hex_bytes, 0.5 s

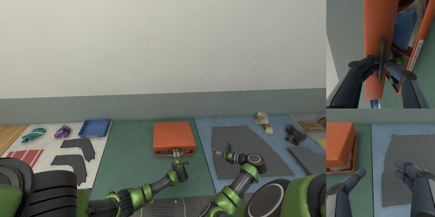R 418 780 303, 5 76 65, 99 -11 4, 65, tips 0 -42 145, 12 40 147, -12 40 147. L 96 884 326, -4 37 93, 2 93 -36, 0, tips 0 8 145, 12 -3 145, -12 -3 145. Base. Camera 1017, 0 74 67, 100 0 0

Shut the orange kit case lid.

8008008008008008007C580080080080080080080080080080396982D8647FD7FCFF6800800800800800800800800800800800800
